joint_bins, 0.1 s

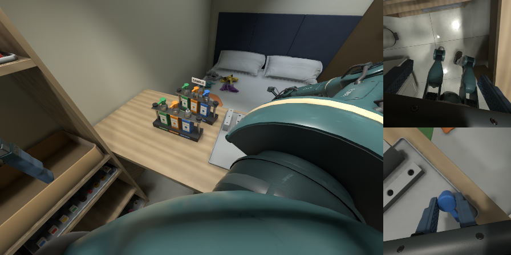R joints 65 105 -112 64 -25 35 -67, 225 -767 60, 48 -12 -87, -19 -98 3, 28. L joints 155 26 -132 120 -39 67 -120, 334 112 331, 0 0 -100, 0 -100 0, 110. Torso joints 414. Base. Head -45 45. Camera 87 -58 544, 50 -50 -71, -71 -71 0

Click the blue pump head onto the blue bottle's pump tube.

101 132 160 144 99 125 174 45 128 128 128 128 128 128 128 255 128 128 128 128 128 128
